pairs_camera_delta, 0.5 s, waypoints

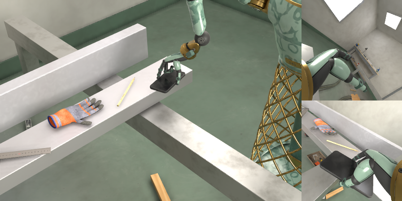R 65 -79 1597, -16 95 28, -85 -28 45, 46, tips 13 1 105, 12 82 106, 5 38 53. L 495 129 1055, -93 12 -35, -35 -59 73, 81, tips 13 10 103, 18 -89 104, 3 -89 105. Camera 1016, -5 -79 -60

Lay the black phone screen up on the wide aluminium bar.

R: position x=-26 y=-45 z=+83 rotation rx=+0.9 ry=+12.5 rz=+9.8 grip=-15 thumb thumb_x=+2 thumb_y=+23 thumb_z=-1 index index_x=+1 index_y=-22 index_z=+2 middle middle_x=+0 middle_y=+0 middle_z=+0 | L: position x=+0 y=+0 z=+0
